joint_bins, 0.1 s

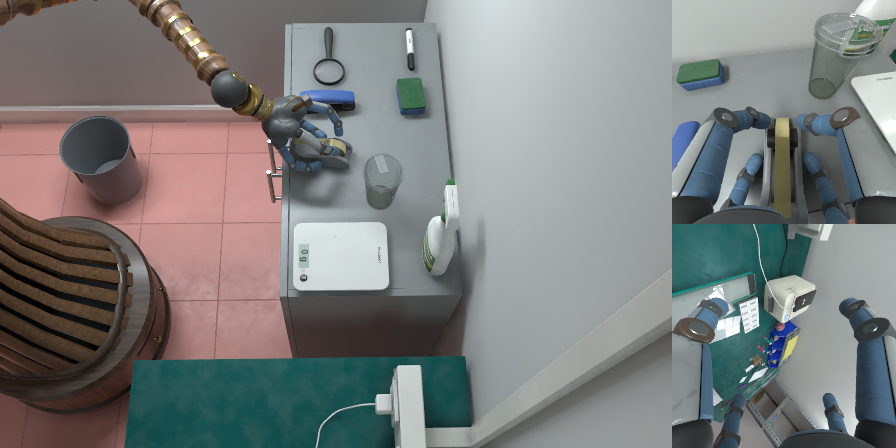R joints 98 75 -83 117 37 -66 68, 661 -715 271, 70 -42 -57, 34 -51 79, 195, tips 0 -110 179, 109 0 179, 0 109 179, -109 0 179. L joints 55 65 -99 106 -159 54 13, 843 197 61, 77 -14 -62, 30 -78 55, 78, tips 0 37 178, 38 -1 178, 1 -61 178, -56 1 178. Torso joints 287. Camera 840 -670 1470, 1 42 -91, 100 -1 1

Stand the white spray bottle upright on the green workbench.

128 128 128 128 128 128 128 255 128 128 128 128 128 128 128 128 128 128 128 128 128 133 130 132 132 131 129 150 128 131 128 132 128 128 128 124 128 125 128 128 128
